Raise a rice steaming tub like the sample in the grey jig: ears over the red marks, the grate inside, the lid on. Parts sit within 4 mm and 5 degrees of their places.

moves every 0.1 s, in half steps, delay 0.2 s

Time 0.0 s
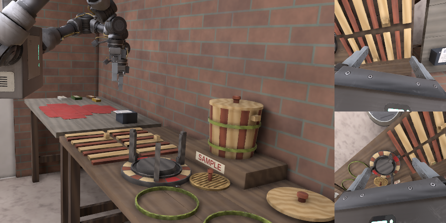C511 R445535593500600500483500599110e416434540 L436559698500600500483500598110e382472721

hold
B503500506
B512500520
B524501538
L503504506 B533502553
R508504510 B538502562
B539502562
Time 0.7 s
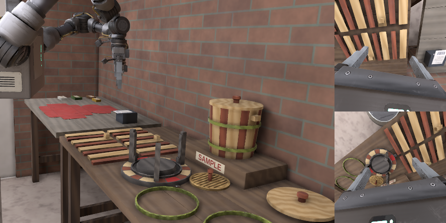C511 R449534602501600500475500597110e423434546 L432558706500600500475500597110e379472724

B536502557
B528501546
B517501528
hold
R496498491 L500496493
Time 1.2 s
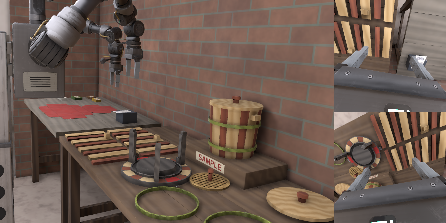C511 R460535631500600500457500590110e445434571 L423560730500600500457500590110e365472736

L500496493
hold
hold
hold
hold
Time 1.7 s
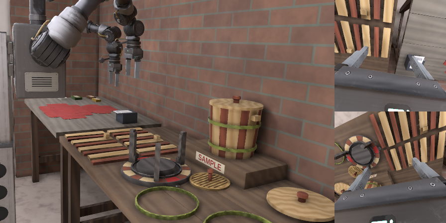C511 R460535631500600500456500590110e447434573 L422559730500600500456500590110e364472737

hold
hold
hold
R508508491500504500460
R515516479500510500460
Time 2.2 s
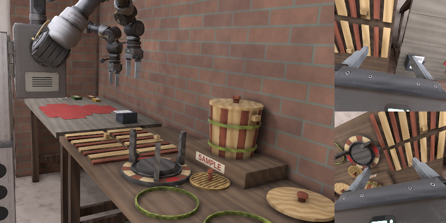C511 R460535631500600500456500590110e447434573 L422559730500600500456500590110e364472737

R529532455500520500460
R541544434500528500460e557520459
R552556417500534500460e590542439
R556560413500538500470e606562423
R560564410500540500500e603574417
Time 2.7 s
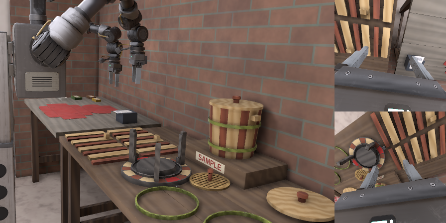C511 R466542621500600500471500596058e454436568 L422559730500600500456500590110e364472737

R560564410500538500500e590578414
R557562411500538500500e573574416
R556562410498540499500e565578413
R556562410498540499500e557586411
R557564411500538500500e543580412
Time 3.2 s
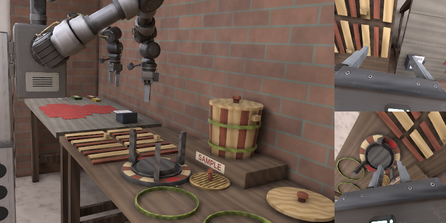C511 R482559597500600500506500600036e478454546 L422559730500600500456500590110e364472737

R560564410500538500500e532580410
R557562411499538497500e521572413
R556562410498540499500e513566419
R557562411500540500500e506570422
R556562413500538500500e501568424
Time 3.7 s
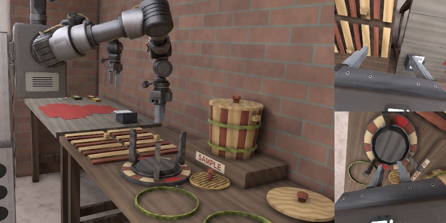C511 R497576574500600500540500592036e489475522 L422559730500600500456500590110e364472737

R557564411499538497500e496558432
R557564411499538497500
R557562411500540500500e490558446
R557562411500540500500e488556449
R557562411501540498500
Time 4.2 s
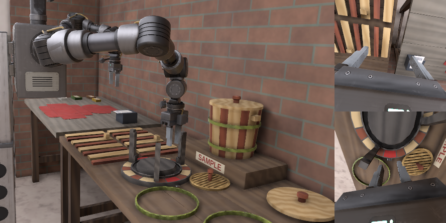C511 R511592550500600500569500572036e489491504 L422559730500600500456500590110e364472737

R557562411499538497500
R557562411498538499500
R554558420500536500500
R548550431501532498500
R535536449501522498500
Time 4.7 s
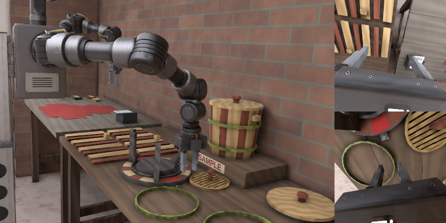C511 R526609527499600500590501543036e486504495 L422559730500600500456500590110e364472737

R522522467499514497500
R510510487
hold
R499500502500500500500
hold
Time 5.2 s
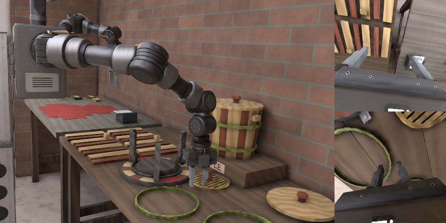C511 R533616517500600500596500529036e486511495 L422559730500600500456500590110e364472737

hold
R500508500
R498520499
R497538501
R497552501
R497554501
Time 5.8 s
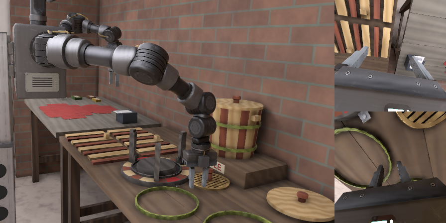C511 R533618517500600500596500529036e486512495 L422559730500600500456500590110e364472737

R498544499
R500530500
R500518500
hold
hold
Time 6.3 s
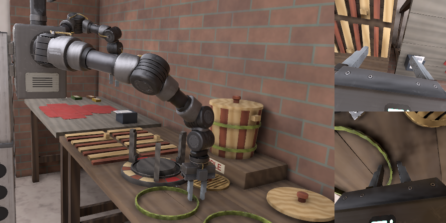C511 R532630517500600500596500529036e487520499 L422559730500600500456500590110e364472737

hold
R498500499500500500464
hold
hold
hold
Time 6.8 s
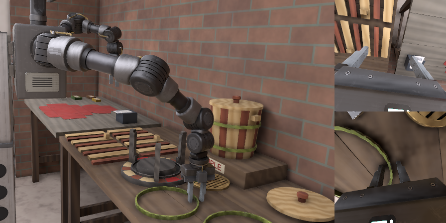C511 R532631517500600500596500529026e487521500 L422559730500600500456500590110e364472737

hold
hold
R500496500
R500488500
R501470498500502500500
R501446498
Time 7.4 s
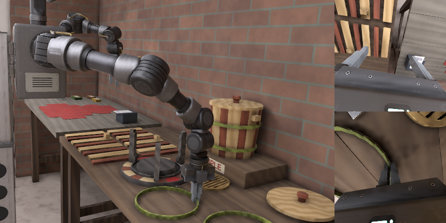C511 R532630517500600500596500529005e487521499 L422559730500600500456500590110e364472737

R500420493499508502500
R503398488499514502500
R504384481500520500500
R503378479500524500500
R499384486501526503500
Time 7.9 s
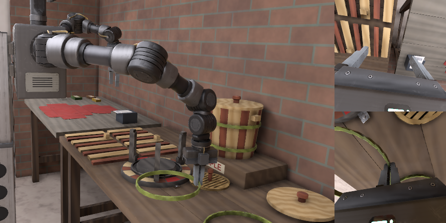C511 R533611515500600500598500522005e486510493 L422559730500600500456500590110e364472737

R496396502501528503500e489446487
R491422534499530502500
R483452571499532502500
R476480600499532502500
R471492615500532500500
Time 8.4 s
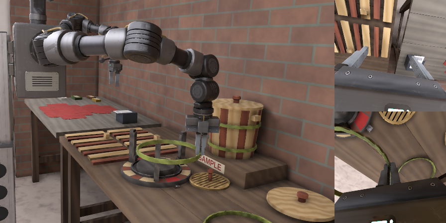C511 R532586517500600500600500497005e482496487 L422559730500600500456500590110e364472737

R468500621500532500500
R467502622500532500500e527486572
R465502619502532501500e526484578
R467502611502530501500e522492573
R472504590502524501500
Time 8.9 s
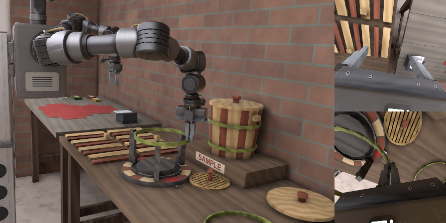C511 R524584547500600499595499468005e488495501 L422559730500600500456500590110e364472737

R480504560500516500500
R489502531500508500500
R496500511502504501500
hold
hold
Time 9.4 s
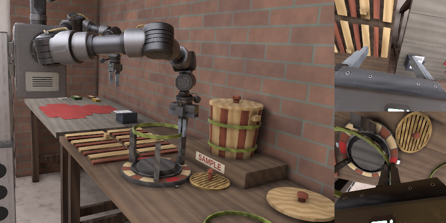C511 R519585565500600500588500453005e492494515 L422559730500600500456500590110e364472737

hold
R500502500
R500504500
R498510499
R498516499499500497500
R498522499
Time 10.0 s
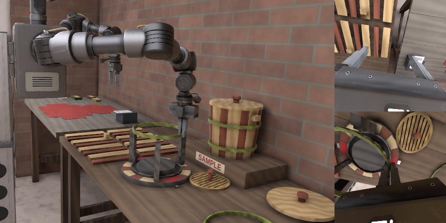C511 R519586565500600500588500453005e492495515 L422559730500600500456500590110e364472737

R498524499
R498522499
R500520500
R500516500
R500510500
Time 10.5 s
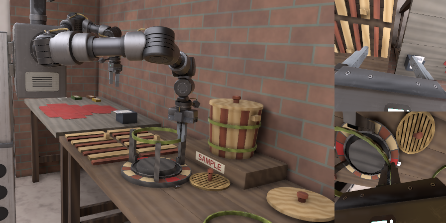C511 R518591565501600500588499453005e492498515 L422559730500600500456500590110e364472737

hold
hold
hold
R497508501
R498518499
R500534500
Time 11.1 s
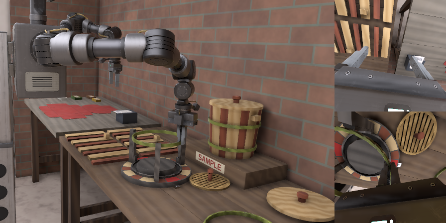C511 R519593565501600500588499453005e493499515 L422559730500600500456500590110e364472737

R500550500
R500562500
R500568500
R500562500
R500552500
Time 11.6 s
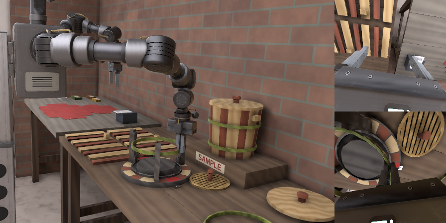C511 R518604565501600500588499453005e493506517 L422559730500600500456500590110e364472737

R500536500
R498524499
R498514499
R500506500
R500502500
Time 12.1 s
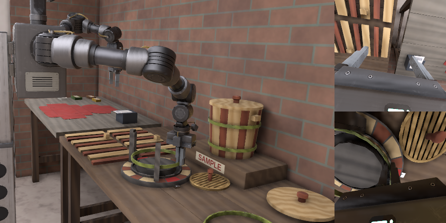C511 R518616565501600500588499453005e493513519 L422559730500600500456500590110e364472737

hold
hold
hold
R500498500500500500531
hold
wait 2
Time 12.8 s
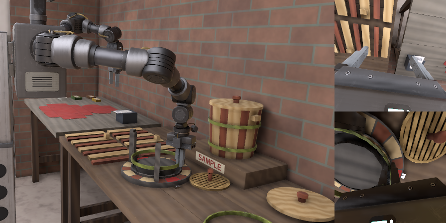C511 R518617565501600500588499453005e493514520 L422559730500600500456500590110e364472737

hold
R500496500
R499484497
R500470496500504500500e499476490
R504464486500516500500e497472482
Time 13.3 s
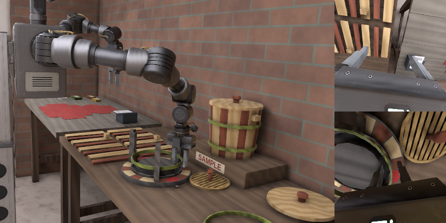C511 R518616565501600500588499453036e493514520 L422559730500600500456500590110e364472737

R506466471500532500500
R511480453500550500500
R515494439500564500500
R515504432500572500500
R517506431500574500500
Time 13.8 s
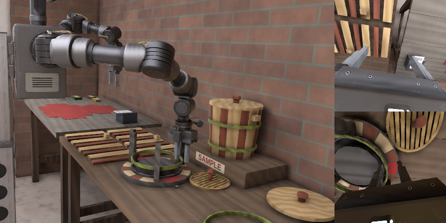C511 R520609557501600500572499430036e492509513 L422559730500600500456500590110e364473737

R517506431500574500500
R517506431500574500500
R515506432500574500500
R515506432500574500500e483504462
R516506430500574500500
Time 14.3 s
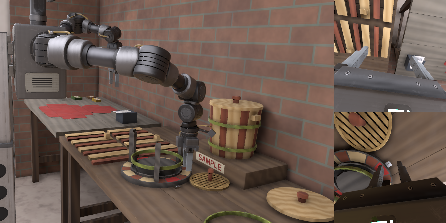C511 R524610539501600499513499401036e489512501 L422559730500600500456500590110e364473737

R517506431500574500500
R515508432500574500500
R516506433501574498500
R517506431500574500500
R517506431500574500500
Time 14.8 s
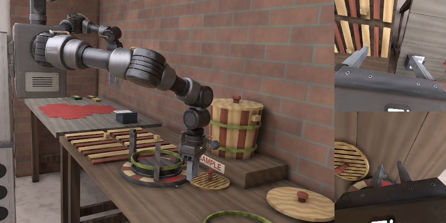C511 R528612521500600500448500415036e484515492 L422559730500600500456500590110e364472737

R516506430500574500500
R516506433500572500500
R515506432500574500500
R516506433500574500500
R515506432500574500500
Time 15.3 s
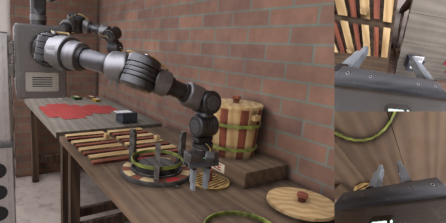C511 R533614503500600500406500466036e481518486 L422559730500600500456500590110e364472737

R516506433498572499500
R516506437498568499500
R514506445500560500500
R510504459500546500500
R506502474500528500500
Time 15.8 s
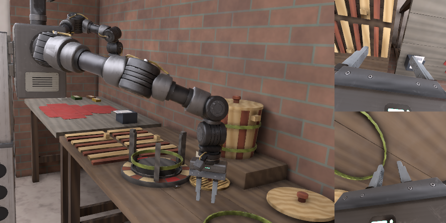C511 R537616486500600500405500530036e480522486 L422559730500600500456500590110e364472737

R503500488500512500500
hold
hold
hold
R500508500
R498520499
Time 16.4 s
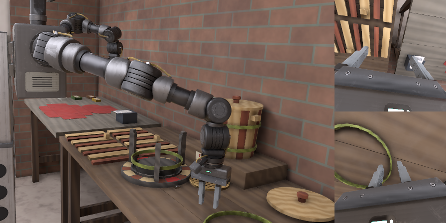C511 R538616481500600500412500547036e482524489 L422559730500600500456500590110e364472737

R497538498
R498550496e505530526
R499552497e507534532
R501544498498502499500e506534534
R500530500e504528525
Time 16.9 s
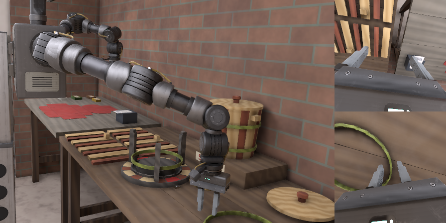C511 R537623481500600500412500547036e483528493 L422559730500600500456500590110e364472737

R500518500e501518517
hold
hold
hold
R500500500500498500464 L500500500500500500460
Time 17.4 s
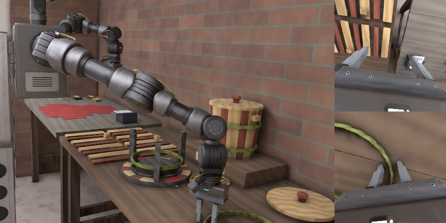C511 R537630481500600500412500548036e484534499 L422559730500600500456500590110e364472737

L500500500500500500460
R500500500500500500500 L500500500500500500460
L500500500500500500465
hold
hold
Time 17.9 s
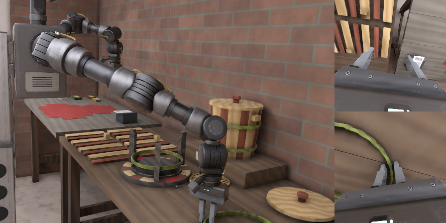C511 R538630481500600500412500547013e484534499 L422559730500600500456500590076e364472737

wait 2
R498496499 L501502498500504500500
R500488500 L507506492501512498500
R500474500500498500500 L516514484501526498500
R496456502500494500500 L527524474504544498500
R488438505500482500500 L535534468505558496500
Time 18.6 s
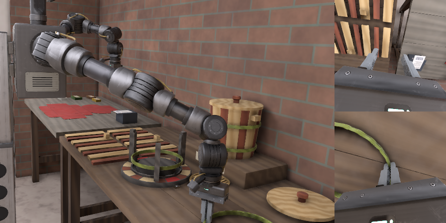C511 R537629481500600500412500547005e483533498 L423560729500600500459500591062e364472737

R479428508500464500500 L543538463505568496500
R471422513502448501500 L545540459505572496500e550522490
R468424518502436501500 L545540459506572497500e550524490
R471428522500430500500 L545540459508572495500e550520486
R477428523500426500500 L547540460509572496500
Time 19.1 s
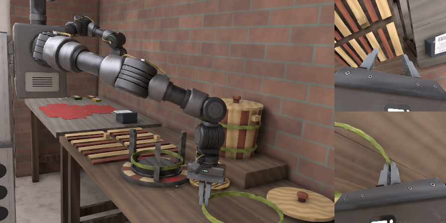C511 R534614482500600500403500525005e478520481 L432568721504600503510497599062e375476734

R485428521501426503500e490456485 L545540459508574498500
R496428523501426503500e499448497 L547540460508574498500e532508489
R502432529500426500500e504444505 L547542460510574499500e553528478
R504438533500428500500e507450509 L547542460512572500500e556536475
R503450539500428500500e508456514 L546540458513572498500
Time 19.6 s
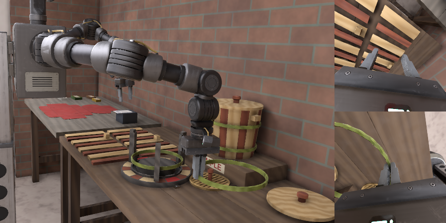C511 R529595488500600500408500460005e473507474 L444579710509599506569489571062e389480729

R500470544500426500500e510466518 L546540458513572498500
R496484554500426500500 L545538459514572499500e551538470
R496494562500428500500 L545538459513572501500
R496498574500428500500 L545542459515572502500
R496500581500428500500 L547542460516572500500
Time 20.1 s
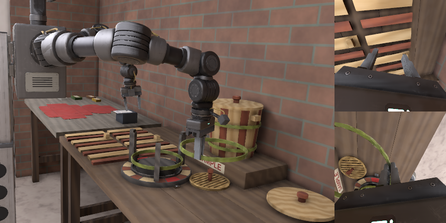C511 R529584498500600500453500412005e475497477 L456589699514599510598484513062e403489722

R495500590502426501500 L547540460518572501500e545536459
R496500597502426501500 L545540459517572503500e543540458
R496498609502428501500 L545540459517570503500e540532456
R493498614500430500500 L543542463517566503500e537542457
R488500618501430498500 L535548468515556502500
